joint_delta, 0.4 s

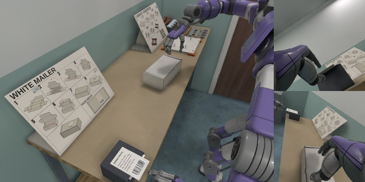R joints 100 67 -79 121 90 -50 2, 436 -135 991, -8 13 -99, 61 79 5, 63, tips 15 8 124, 21 85 126, 4 86 125, -13 86 122. L joints 39 74 -105 66 93 113 9, 301 522 870, 97 -8 -24, -24 2 -97, 14, tips 15 -26 124, 15 -67 125, 7 -44 74, -10 -40 66. Torso joints 444. Base. Camera 228 787 1455, 34 -70 -63, -90 -43 -1

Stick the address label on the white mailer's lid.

R500500500500500500500501t500500500i500500500m499500500r500500500 L507501504504498488497501t499500500i500500500m500500500r500500500 B500500500
